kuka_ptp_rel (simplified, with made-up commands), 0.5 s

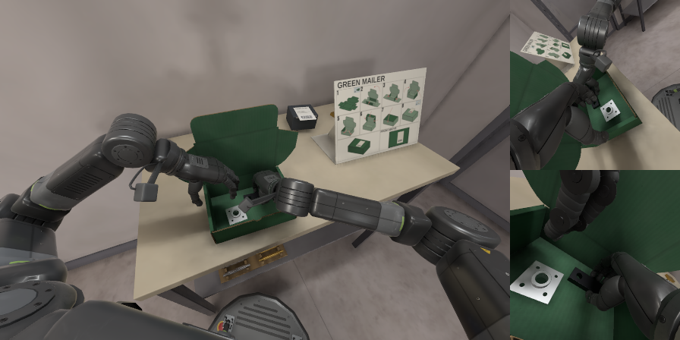R joints 67 19 -83 114 26 -71 66, 421 85 901, 13 15 -98, 84 51 19, 29, tips 15 25 123, 22 70 126, 4 70 125, -13 69 121, -27 66 109. L joints 43 62 -26 139 86 -80 5, 316 178 1006, -1 -1 -100, -52 86 -1, 69, tips 15 -5 124, 21 -88 125, 4 -89 126, -12 -89 122, -27 -91 109. Torso joints 294. Base. Head 13 45. Camera 90 20 1384, 66 16 -73, 23 -97 -1

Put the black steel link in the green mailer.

R: PTP_REL {A1 2.79, A2 -0.19, A3 2.72, A4 2.45, A5 4.04, A6 -3.65, A7 -0.54}
R: GRIP(39.6)
R: SET_thumb({thumb_x 0.0, thumb_y -3.4, thumb_z 0.2})
R: SET_index({index_x -0.9, index_y 3.1, index_z -0.1})
R: SET_middle({middle_x 0.0, middle_y 2.4, middle_z -0.1})
R: SET_ring({ring_x 0.0, ring_y 4.2, ring_z -0.2})
R: SET_little({little_x 0.0, little_y 7.6, little_z 0.0})
L: PTP_REL {A1 0.04, A2 -0.05, A3 -0.05, A4 0.04, A5 -0.06, A6 -0.04, A7 0.08}
L: GRIP(68.5)
